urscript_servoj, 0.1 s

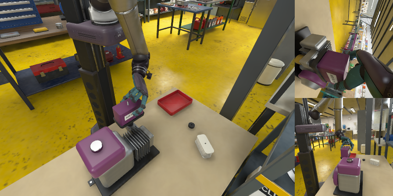R joints 44 71 23 126 -141 88 105, 340 -268 250, -32 -75 -58, 92 -39 0, 76, tips 15 3 126, 23 95 126, 6 94 125, -10 40 65, -21 39 59. Torso joints 888. Base. Camera 589 -616 674, -32 67 -67, 90 44 1
servoj([0.7682, 1.2417, 0.3974, 2.1935, -2.4603, 1.5283, 1.8324])
rq_move(53)
set_thumb([0.015, 0.003, 0.126])
set_index([0.023, 0.095, 0.126])
set_middle([0.006, 0.094, 0.125])
set_ring([-0.010, 0.040, 0.065])
set_little([-0.021, 0.039, 0.059])
set_torso([0.888])
set_base([0.000, 0.000, 0.0000])

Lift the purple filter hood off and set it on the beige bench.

servoj([0.7685, 1.2507, 0.3902, 2.1874, -2.4689, 1.5274, 1.8368])
rq_move(21)
set_thumb([0.015, -0.005, 0.124])
set_index([0.024, 0.098, 0.125])
set_middle([0.006, 0.098, 0.126])
set_ring([-0.010, 0.041, 0.066])
set_little([-0.021, 0.040, 0.059])
set_base([0.000, 0.000, 0.0003])
